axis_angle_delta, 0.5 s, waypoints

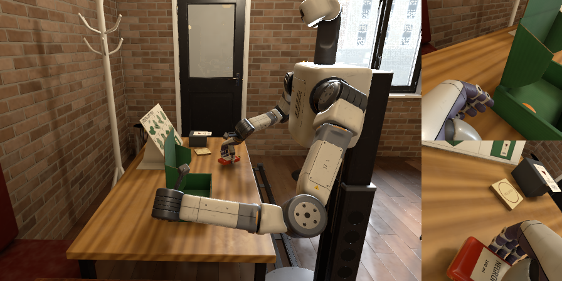R 357 -359 841, 0 0 -100, 59 -80 0, 53, tips 16 13 124, 21 81 125, 4 81 125, -13 81 121, -27 80 109. L 532 236 917, -44 -58 -69, -83 55 7, 81, tips 15 1 124, 21 -95 126, 4 -95 125, -13 -96 122, -27 -93 108. Base. Camera 418 993 1413, 2 -94 -33, -100 -2 0

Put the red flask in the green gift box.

right position: 1.9 6.5 4.5; rotation: 0.00 0.00 1.00 15.5; gripper: 3.8; thumb: 0.0 1.8 -0.2; index: 0.0 -1.0 -0.1; middle: 0.0 -0.7 -0.1; ring: 0.0 -0.2 0.0; little: 0.0 -0.1 0.0
left position: 0.0 0.0 0.0; gripper: 8.2; thumb: 0.0 0.0 0.0; index: 0.0 0.0 0.0; middle: 0.0 0.0 0.0; ring: 0.0 0.0 0.0; little: -0.1 -0.3 -0.1
base: 0.0 0.0 0.0
